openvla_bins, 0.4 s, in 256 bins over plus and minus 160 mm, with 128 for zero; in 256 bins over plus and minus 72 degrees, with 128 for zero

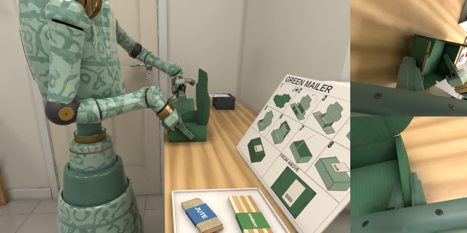R 58 71 859, 69 67 26, 7 30 -95, 9. L 49 -62 1137, 24 88 -42, 4 -44 -90, 0. Base. Camera 346, 0 -96 -29

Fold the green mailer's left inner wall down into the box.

128 128 128 128 128 128 0 128 127 120 138 124 121 93 128 128 128
